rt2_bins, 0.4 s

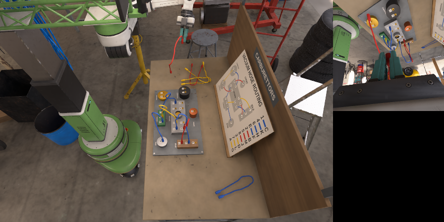R 646 240 396, -18 -55 -82, 95 -32 0, 12. Base. Camera 591 -746 1125, -5 55 -84, 100 0 -7

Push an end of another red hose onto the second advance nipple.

0 106 111 108 128 127 72 255 128 128 128
